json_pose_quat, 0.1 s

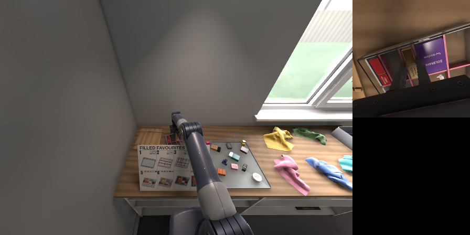R 713 141 42, 0 0 -100, 23 -97 0, 24. Base. Camera 28 153 825, 77 -1 -64, -1 -100 0
{"arm": {"position": [0.713, 0.141, 0.042], "rotation": [0.001, 0.993, 0.117, 0.002], "gripper": 0.024}, "base": [0.000, 0.000, 0.000]}

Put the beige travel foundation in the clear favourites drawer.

{"arm": {"position": [0.713, 0.140, 0.066], "rotation": [0.000, 0.993, 0.117, 0.003]}}
